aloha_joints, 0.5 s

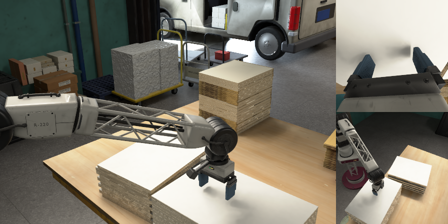R joints -20 34 10 65 0 71 -28, 1023 360 1065, 0 0 -100, -74 67 0, 94. Camera 920 -603 1765, -4 91 -41, 100 3 -3
[-0.344, 0.599, 0.166, 1.140, 0.003, 1.233, -0.489, 1.00]

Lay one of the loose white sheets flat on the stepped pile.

[-0.344, 0.602, 0.174, 1.147, 0.003, 1.216, -0.489, 1.00]
